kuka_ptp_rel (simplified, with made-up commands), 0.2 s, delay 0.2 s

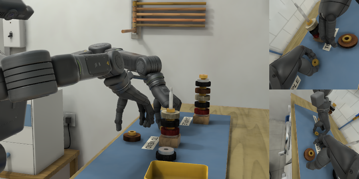R joints 116 12 -94 96 88 -54 37, 473 129 930, -5 4 -100, 60 80 0, 76, tips 15 1 124, 21 92 125, 4 92 125, -12 92 122, -27 94 108. L joints 123 60 -111 102 98 -50 4, 554 246 897, 0 0 -100, -81 59 0, 21, tips 14 -28 124, 23 -64 125, 6 -64 125, -10 -43 56, -22 -42 51. Torso joints 173. Camera 766 -897 1233, -26 95 -18, 96 27 1

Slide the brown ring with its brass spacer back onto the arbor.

R: PTP_REL {A1 -1.69, A2 0.16, A3 -0.89, A4 0.30, A5 -1.63, A6 1.15, A7 -0.22}
R: GRIP(56.4)
R: SET_thumb({thumb_x -0.1, thumb_y 12.9, thumb_z 0.0})
R: SET_index({index_x 0.1, index_y -12.0, index_z 0.1})
R: SET_middle({middle_x 0.0, middle_y -11.2, middle_z 0.0})
R: SET_ring({ring_x -0.1, ring_y -10.7, ring_z 0.1})
R: SET_little({little_x -0.1, little_y -15.1, little_z 2.0})
L: GRIP(5.5)
